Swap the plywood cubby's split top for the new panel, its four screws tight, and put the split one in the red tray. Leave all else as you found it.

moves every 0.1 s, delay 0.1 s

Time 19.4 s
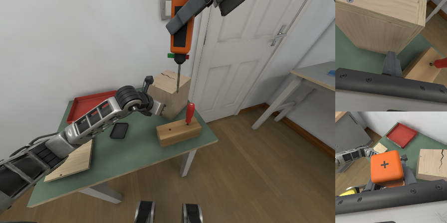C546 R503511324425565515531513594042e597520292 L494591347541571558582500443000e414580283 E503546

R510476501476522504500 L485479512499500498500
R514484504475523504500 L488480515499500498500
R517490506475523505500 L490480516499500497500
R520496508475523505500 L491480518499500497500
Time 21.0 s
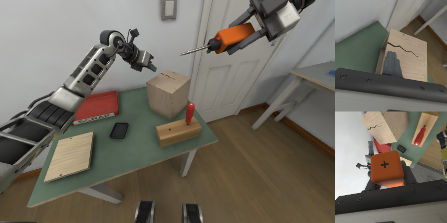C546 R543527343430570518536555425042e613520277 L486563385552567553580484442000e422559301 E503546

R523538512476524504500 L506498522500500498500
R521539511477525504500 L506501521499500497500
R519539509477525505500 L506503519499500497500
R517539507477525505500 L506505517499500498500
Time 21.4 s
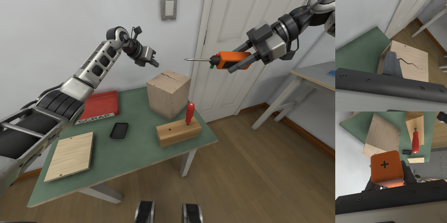C546 R553545348432571518500524403042e617525274 L488562395555566552579480442000e429554305 E503546

R514540505477525505500 L506507516499500498500
R510539503477525505500 L506510513
R507539501478524505500 L506515511500500499500
R502539498481521505500 L506519508
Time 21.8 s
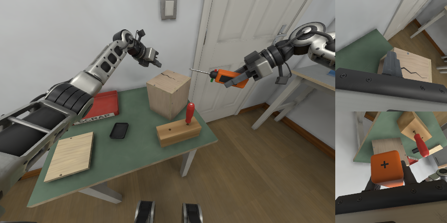C546 R559563350434573518461488409042e618530272 L491567401557565550578477442000e436550307 E503546

R497538495485517504500 L506521505
R495529494490511502500 L504519503
R496519495495505501500e501503498 L502514501
R498508497e501500498 L501508500
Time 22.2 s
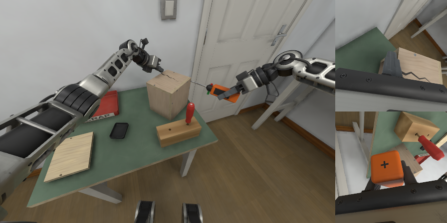C546 R558579348434573518443468424042e619534271 L493575403557565551578477442000e440551308 E503546

Re501500498
hold
R500499500
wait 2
R497499502 L502500498
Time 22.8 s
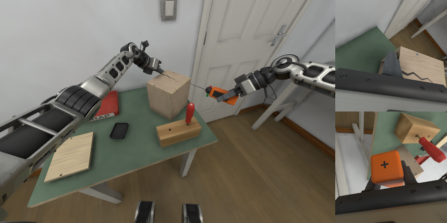C546 R557580348434573518443468424042e619535271 L494577403557565551578477442000e441552307 E503546

R495499504501500501500 L503500496
R495499504 L503501496
R495499503 L502500497
R495499503 L502500498
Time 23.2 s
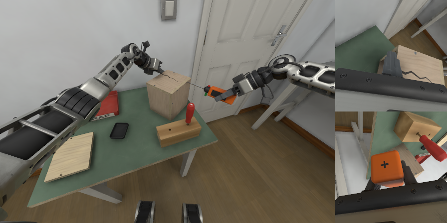C546 R555580349434573518444468424042e618535272 L495577402557565551578477442000e440553307 E503546

R496498503 L503500498
R495497503 L507499496
R492496503501499501500 L511498494500502499500
R489495504502499502500 L515498493500503498500
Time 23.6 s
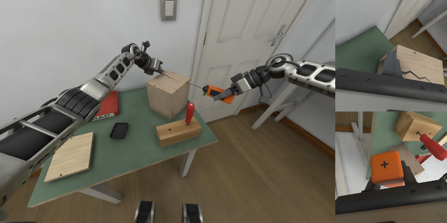C546 R554580350434573518443468424042e617535273 L495577402556565552579478442000e440554307 E503546

R488494504 L517498492499503498500
R487493505 L518497492499504498500
R487493506504498502500 L518498492
R487494505
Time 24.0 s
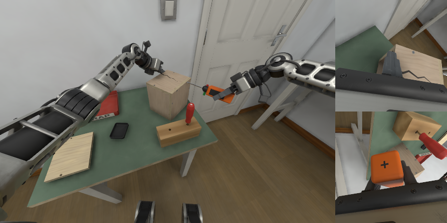C546 R554580350434573517443467425042e617535274 L496576401556565551578478441000e440554307 E503546

R488495504 L517498492
L516498492
R488494504
R489494504
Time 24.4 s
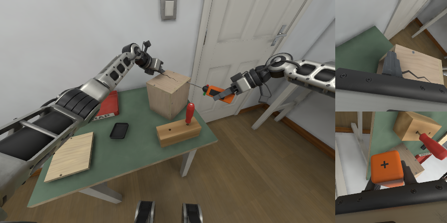C546 R554580350434573517443467425042e617535273 L496576401556565551578479441000e440554307 E503546

hold
hold
R488494504
R489494504
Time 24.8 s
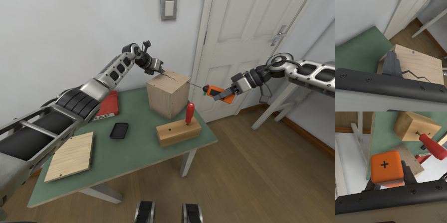C546 R555580350434573517443467425042e617535273 L496576401556565551578479441000e440554307 E503546

hold
R489494504
R489495503 L516498493
hold
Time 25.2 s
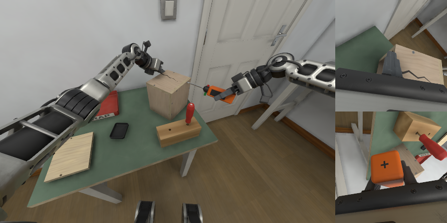C546 R555580349434573517443467424042e617535273 L496576401556565551578479441000e440554307 E503546

R489495504 L515498493
R490494504
R490494503503499502500 L514498493
R490495503 L514498493499502497500
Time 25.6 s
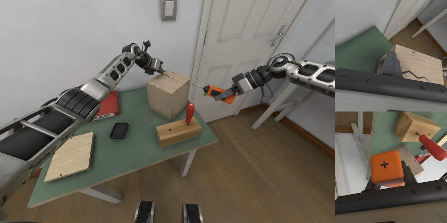C546 R555580349434573517443467424042e618535273 L496576401556565551578479441000e440554307 E503546

hold
R491495503
R491495503 L513498493
R491495503
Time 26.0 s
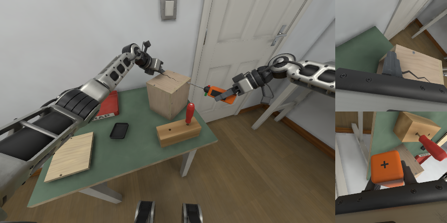C546 R556580349434573518443467425042e618535272 L496576401556564552578478442000e440554306 E503546

R491495503
R492495503 L513499494
L512499494
R492496503
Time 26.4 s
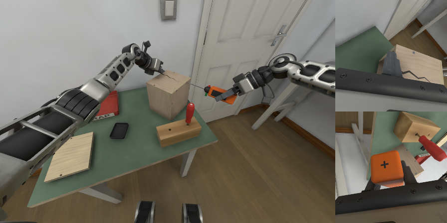C546 R556580349434573517443467424042e618535272 L496576402557564552578478442000e440554307 E503546

R492496503
R492496502
R493495502 L511499494
hold
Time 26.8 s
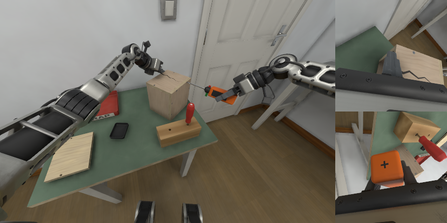C546 R556580348434573518443467424042e618535271 L496576402557564552578478441000e440554306 E503546

R493496502 L511499494499502499500
R493496502 L510499494
R494496502
R494496502502499501500 L510499495
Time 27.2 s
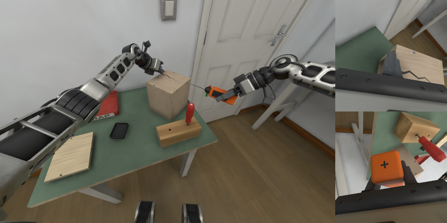C546 R557580348434573518444467424042e619535271 L495576402556564552578479442000e440554306 E503546

R494496502
hold
hold
hold
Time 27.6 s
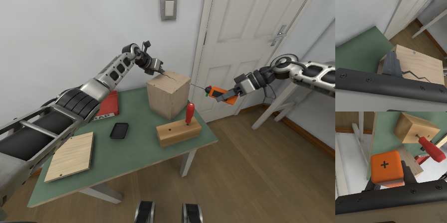C546 R557580348434573518444468424042e619535271 L495577402556564552578479442000e440554307 E503546

hold
hold
hold
hold
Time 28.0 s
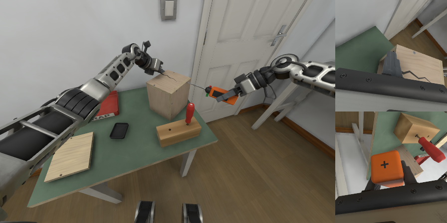C546 R557580348434573518444468424042e619535271 L495577402556565552578479442000e440554307 E503546

hold
hold
hold
hold
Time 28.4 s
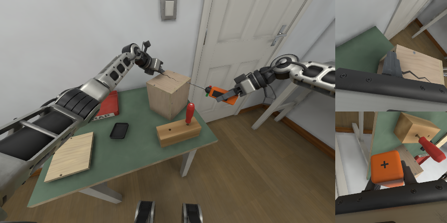C546 R557580348434573518444468424042e619535271 L495577402556564552578479442000e440554307 E503546

hold
hold
hold
hold
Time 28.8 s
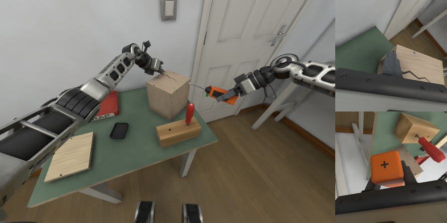C546 R557580348434573517444468424042e619535271 L495577402556565552578479442000e440554307 E503546

L509499495
R495498502 L507499496
R497498502 L505500496498501498500
R498499501501500501500 L503500498
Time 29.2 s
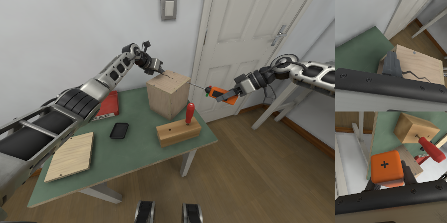C546 R557580348434573518444468424042e619535271 L495577402557564551578478442000e440554307 E503546

R498499501 L500500499499501499500
R499501500 L500500499
R500503500 L499500500
R501504499 L498500500500500500500
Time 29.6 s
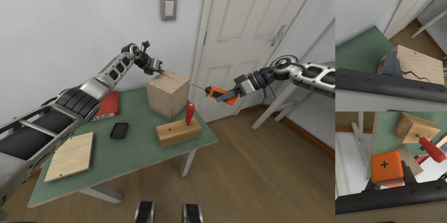C546 R557581348434572518444468424042e619535271 L495577402557564551578477442000e440554307 E503546

R502505498 L498499501
R504506497 L497500502
R505506496 L498499502
hold
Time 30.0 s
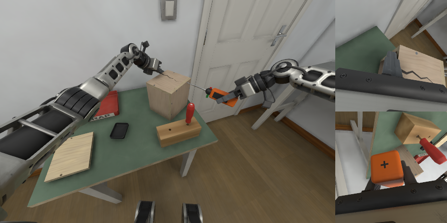C546 R558583347433571519445468423042e620537270 L494577403557564551578477442000e440553307 E503546

R500498500
L499500500
hold
hold
R499498495498501502500 L497500498
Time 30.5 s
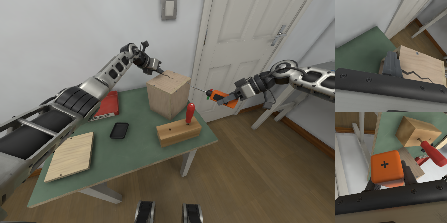C546 R558584347434573518444468424042e620536270 L493577403557564551578477442000e440553307 E503546

R497497489496501503500 L492500494
R492496481494500505500 L486500489e484515493
R487495475492500507500 L482500484
R482494472491501508500 L480500479
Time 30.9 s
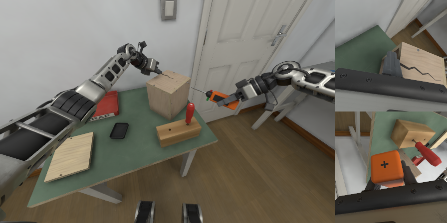C546 R557583342431570515445461426042e621536267 L490577400557564551578477442000e436556305 E503546

R478493473491501507500 L481500475500501499500
R476494476490500507500 L484500475
R477495481491500507500 L487500478
R482496489493500505500 L492500484
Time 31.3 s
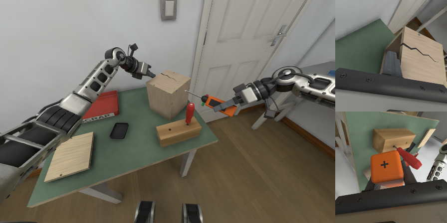C546 R547580331423564506449445434042e623537264 L482576390558564551578477441000e423564299 E503546

R488497495496500503500 L497500490
R494498498498500502500 L499501496
hold
hold
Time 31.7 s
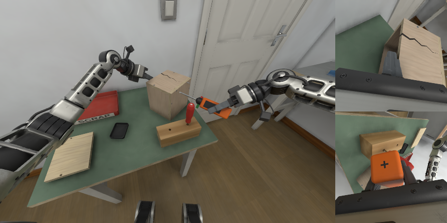C546 R541579327420560501452438438042e622538265 L480577385558564551577477441000e419567296 E503546

hold
R497500503 L502499498
R495500506500499500500 L503499497
R495500506 L502500497
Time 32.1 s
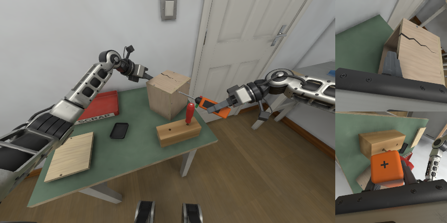C546 R540579328420560501453437438042e622538266 L480576385558564551577477441000e419567296 E503546

R496499504e497496506 L502500497
R496499503 L502500498
R496498503 L503500498
R496498503 L507500496500501499500
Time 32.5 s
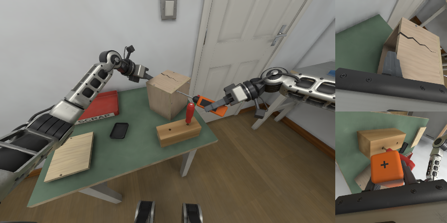C546 R539579330420560500453438438042e620537269 L481576384557564551578477441000e419567296 E503546

R495497503501500501500 L511500494500503499500
R493496504 L514500492
R492495504 L516500491499503499500
R492495505503500501500 L517500491499504498500
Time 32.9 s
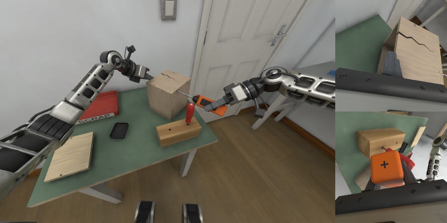C546 R539579330420560500453436439042e620537269 L482576383557564551578478441000e419567296 E503546

R491495506 L517501491
R491496505
R492496505 L515501492
hold
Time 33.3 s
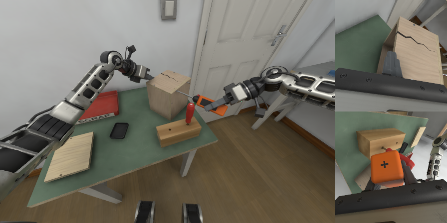C546 R539579330420560500453437439042e620537269 L482576383557564552577479440000e419567296 E503546

R492496504
R492496504
hold
hold
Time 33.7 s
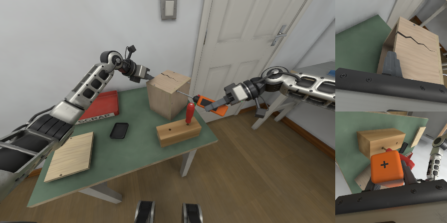C546 R539579330420560500453437439042e620537269 L482576383557564552577479440000e419567296 E503546

R492496504
R493496504
hold
L515501492
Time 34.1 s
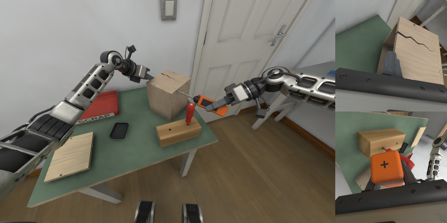C546 R540579330420560500453437439042e620537268 L482576383557564552577479440000e419567295 E503546

R493496504 L514501492
R493496504 L514501493
R493496504
R493496504 L513501493
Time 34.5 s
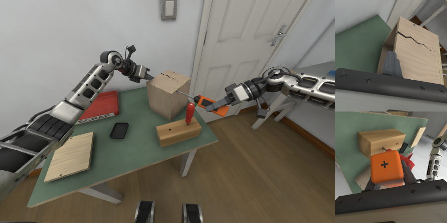C546 R540579329420560500453437439042e621537268 L482576383557564551577479440000e419567296 E503546

R493496504
R494496504
L513501493
R494497503 L512501493498502498500
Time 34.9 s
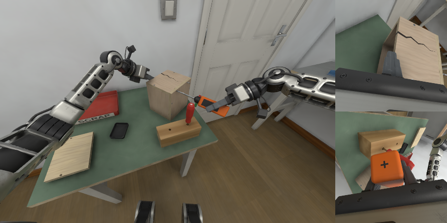C546 R540579329420560500453437438042e621537268 L482576383558564551577478440000e419567295 E503546

hold
R494497503 L512501494
R495496503502500501500
L511501494
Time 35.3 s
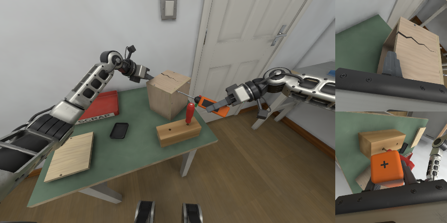C546 R540579329420560500453437438042e621537267 L482576383557564552578478441000e419567296 E503546

R495497503
hold
R495497502 L510500494
R496497502
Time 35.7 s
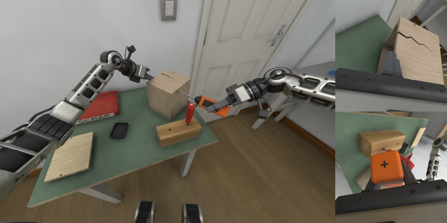C546 R541579329420560500453437438042e621537267 L482576383557564551577478441000e419567296 E503546

L510500495
R496497502
R496497502 L509500495499502498500
R497498502
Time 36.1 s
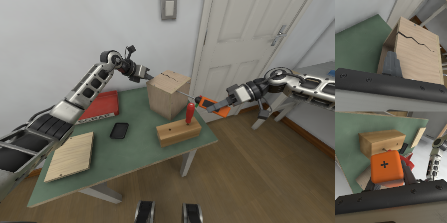C546 R541579329420560500452437438042e621537267 L482576383558564551577478441000e419567296 E503546

hold
R497497501 L508500495
R497497501
L508500496
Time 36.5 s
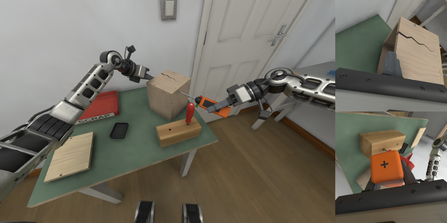C546 R541579328420560500453437438042e621537266 L482576383558564551577478441000e419567295 E503546

hold
hold
hold
hold
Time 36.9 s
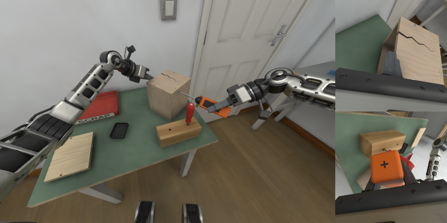C546 R541579328420560500452437438042e622537266 L482576383558564551577477441000e419567296 E503546

hold
hold
hold
hold
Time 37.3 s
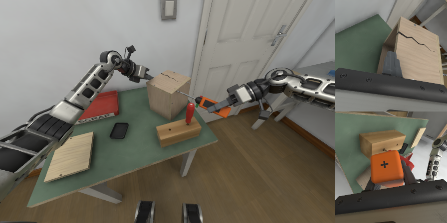C546 R541579328420560500453437438042e622537266 L481576383558564551577477441000e419567296 E503546

hold
hold
hold
hold
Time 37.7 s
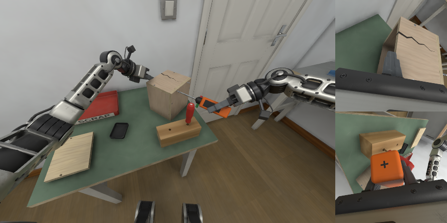C546 R541579328420560500453437438042e622537266 L481576383558564551577478441000e419567296 E503546

hold
hold
R495498503 L508500496
R496498502 L506500497499501499500
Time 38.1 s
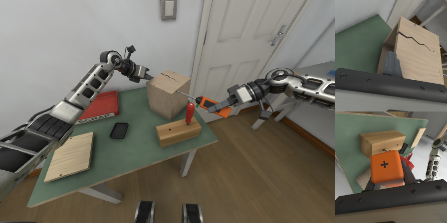C546 R541579328420560500453437438042e622537266 L481576384558564551577478441000e419567296 E503546

R497499502501500500500 L504500498
R497500502 L501500499499501499500
R497500502 L499500501499500499500
R497501501 L498500501
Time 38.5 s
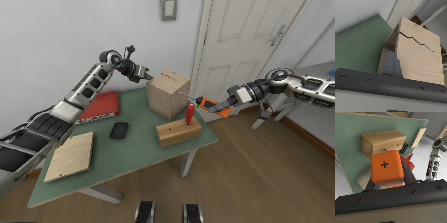C546 R541579328420560500453438438042e622537266 L481576384558564551577477441000e419567296 E503546

R499503500 L499500501500500499500
R500505499 L498500501
R502506498 L497500502
R503506497 L496500503
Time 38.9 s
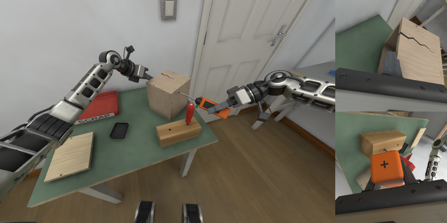C546 R541581328419559501454438437042e622537266 L480576384558564551577476441000e419567296 E503546

R505506496
L499499501
R500500500499500499500
L499500500
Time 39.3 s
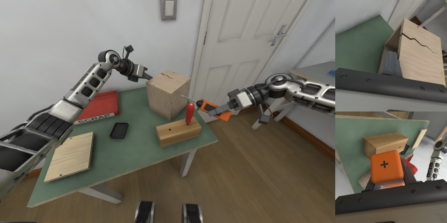C546 R543583327420560501453438438042e622538265 L479576385558564551577476441000e418566296 E503546

hold
R502498501 L500500500
R508497504 L499496501
R515495509502500500500 L498492501
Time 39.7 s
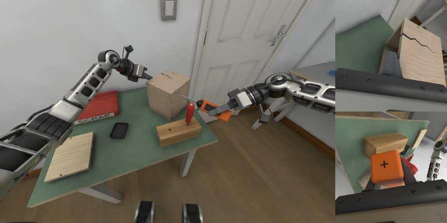C546 R543583327420560500453437438042e622538265 L479576385558564551577476441000e418566296 E503546

R522492515507497499500 L496488502
R525488519512494498500 L495486502
R518485519520491497500 L495486502
R507484518527488495500 L495488502
